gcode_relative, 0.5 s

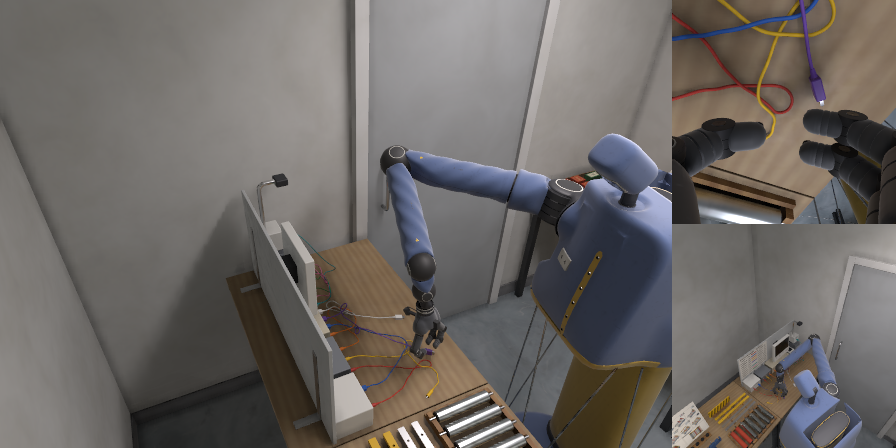R 532 -119 75, -10 7 -99, -80 -60 4, 29, tips 0 -27 158, 15 25 160, -15 25 160. Base. Camera 1003 972 1389, -12 -82 -56, -99 17 -3

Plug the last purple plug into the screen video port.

G91 G1 X-8.7 Y-42.4 Z1.2 A0.7 B0.5 C26.1 S29.2
